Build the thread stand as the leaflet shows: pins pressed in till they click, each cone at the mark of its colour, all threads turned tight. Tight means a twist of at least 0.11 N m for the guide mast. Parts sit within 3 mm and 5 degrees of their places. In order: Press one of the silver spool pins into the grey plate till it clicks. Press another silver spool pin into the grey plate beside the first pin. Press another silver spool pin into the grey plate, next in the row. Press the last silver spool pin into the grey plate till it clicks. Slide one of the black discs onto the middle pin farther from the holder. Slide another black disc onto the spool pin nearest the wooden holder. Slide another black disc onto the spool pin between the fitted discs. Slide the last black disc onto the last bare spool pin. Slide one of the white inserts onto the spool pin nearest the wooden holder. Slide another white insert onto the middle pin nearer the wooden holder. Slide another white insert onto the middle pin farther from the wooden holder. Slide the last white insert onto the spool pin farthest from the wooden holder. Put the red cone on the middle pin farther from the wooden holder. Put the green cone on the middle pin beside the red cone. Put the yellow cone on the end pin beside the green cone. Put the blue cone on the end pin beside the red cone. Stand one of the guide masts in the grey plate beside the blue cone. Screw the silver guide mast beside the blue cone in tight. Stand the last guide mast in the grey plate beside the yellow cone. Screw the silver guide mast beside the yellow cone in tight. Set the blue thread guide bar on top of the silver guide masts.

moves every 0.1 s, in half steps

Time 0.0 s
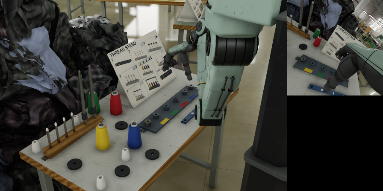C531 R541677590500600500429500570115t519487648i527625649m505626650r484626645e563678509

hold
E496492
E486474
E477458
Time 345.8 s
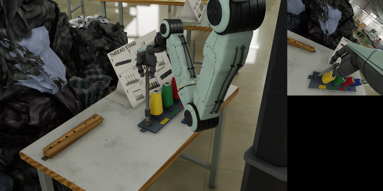C531 R507668571500600501441499580000t507542649i536567650m508554584r486550575e550665486

Rt509512498i494488496
Rt511512498i494488496
Rt511508499i495492497
Rt512508499
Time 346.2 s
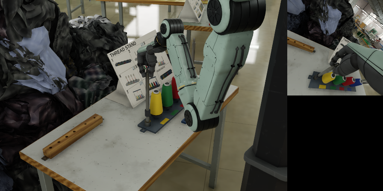C531 R507668571500600501441499580000t510545649i533563650m508554584r486550575e550665486

Rt512508498i495492496
Rt513509497i495491496
Rt513511496i494490495
Rt513512496
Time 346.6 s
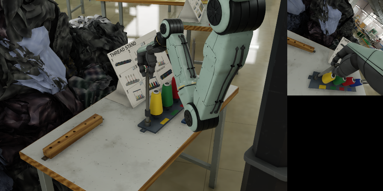C531 R507668571499600501441499580000t513542649i529566650m508554584r486550575e550665486

Rt512514495i496488495
Rt510515495
Rt508515495
Rt502498500i499502500
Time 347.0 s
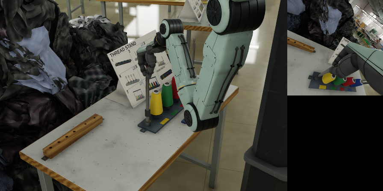C531 R507668571499600501441499580002t524540649i522568650m508554584r486550575e550665486

Rt500495500i499505500
Rt498495500
Rt493497500i505502500
Rt487502500i511499500
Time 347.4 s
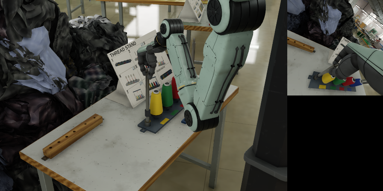C531 R507668571500600501441499580009t522536649i522573650m508554584r486550575e550665486

Rt485506500i513495500
Rt490508500i510493500
Rt498509499i502491499
Rt507511499i496488497
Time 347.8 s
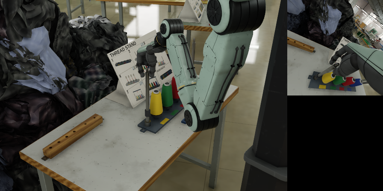C531 R507668571500600501441499580000t508543649i536566650m508554584r486550575e550665486

Rt511513498i493487496
Rt512508499i495492497
hold
Rt512508498i495492496
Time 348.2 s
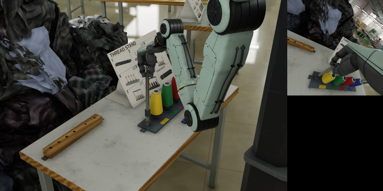C531 R507668571500600501441499580000t511544649i532563650m508554584r486550575e550665486

Rt512509497i495491495
Rt513510496i495491495
Rt513512496i495489495
Rt512513495i495489495
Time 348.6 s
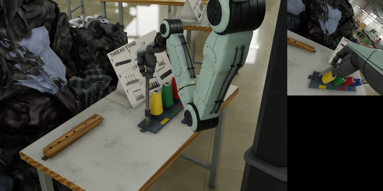C531 R507668571500600501441499580000t515541649i527567650m508554584r486550575e550665486

Rt511514495
Rt509515495
Rt503500500i498501500
Rt501496500i499504500
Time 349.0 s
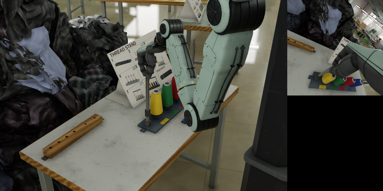C531 R507668571500600501441499580002t524540649i522569650m508554584r486550575e550665486

Rt500495500i499504500
Rt496496500i502503500
Rt490500500i508500500
Rt485505500i513496500
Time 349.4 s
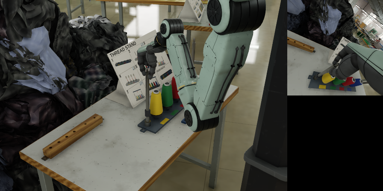C531 R507668571500600501441499581009t519535649i525573650m508554584r486550575e550665486

Rt486508500i512493500
Rt494508499i505492499
Rt504510499i498490498
Rt511512498i494487496
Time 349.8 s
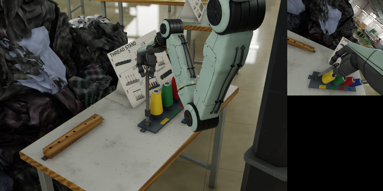C531 R507668571500600501441499580000t508544648i535564649m508554584r486550575e550665486

Rt513508499i495491497
Ri495492497
hold
Rt512509498i495491496
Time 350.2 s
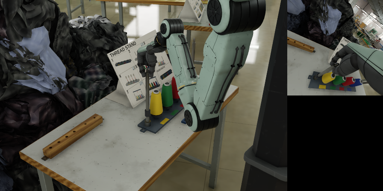C531 R507668571500600501441499580000t511543649i532564650m508554584r486550575e550665486

Rt512510496i494491495
Rt513511496
Rt513512496i495489495
hold
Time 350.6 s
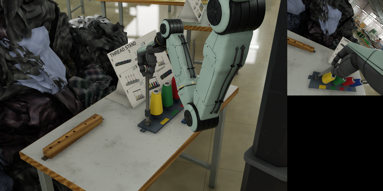C531 R507668571500600501441499580001t516540649i526568650m508554584r486550575e550665486

Rt510515495
Rt506500500i498500500
Rt504498500i498503500
Rt503496500i498504500
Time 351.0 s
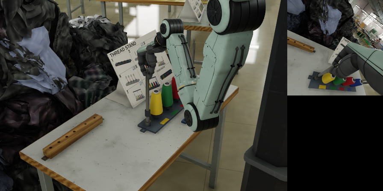C531 R507668571499600501441499580005t522538649i522571651m508554584r486550575e550665486

R500502500t499497499i500503499
Rt493498499i506501499
Rt487503500i512498500
Rt486507500i513494500
